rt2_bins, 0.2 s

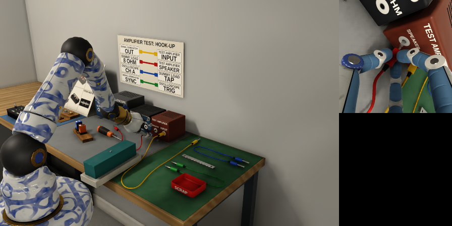R 609 327 53, 77 18 -61, 50 -78 39, 10, tips 0 -14 146, 9 6 144, -13 8 146. Base. Camera -19 -836 631, 50 79 -35, 84 -54 -1

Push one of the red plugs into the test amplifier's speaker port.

0 130 129 128 128 128 128 255 128 128 128 128 128 128 128 128 128 128 128 128
